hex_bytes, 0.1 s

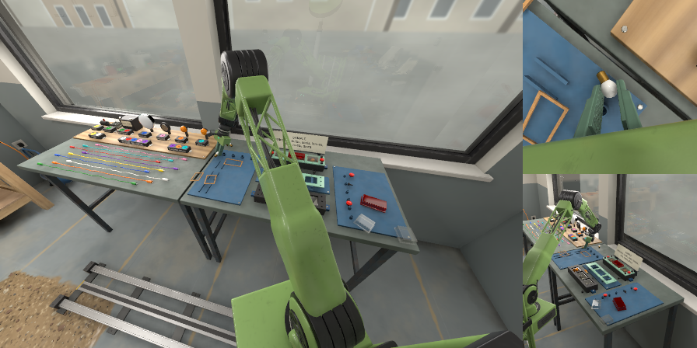R -270 639 887, -34 92 -20, -62 -6 78, 23. Base. Head -16 42. Camera 1474, 0 67 74, 100 0 0

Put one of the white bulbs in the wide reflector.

80A8027E9800800800DFC800800800800800
